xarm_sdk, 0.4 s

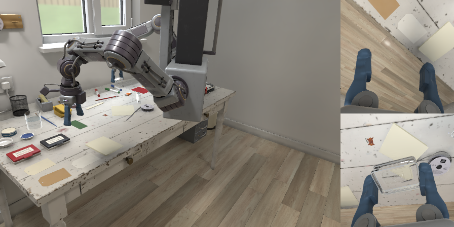R 421 -261 344, 0 0 -100, -34 -94 0, 59. L 367 308 363, 0 0 -100, 0 -100 0, 72. Base. Camera -72 1024 743, 12 -91 -41, -99 -16 6
right.set_servo_cartesian([420.7, -260.5, 343.8, -180.0, -0.2, -19.6])
right.set_gripper_position(700)
left.set_servo_cartesian([367.3, 308.2, 362.5, -180.0, 0.0, 0.0])
left.set_gripper_position(850)
base.move(0.0, 0.0, 0.0)

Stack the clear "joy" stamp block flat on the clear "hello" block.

right.set_servo_cartesian([420.2, -260.9, 344.0, -180.0, -0.2, -19.6])
right.set_gripper_position(589)
left.set_servo_cartesian([366.9, 307.9, 362.4, -180.0, 0.0, 0.0])
base.move(-22.8, -99.8, -1.0)
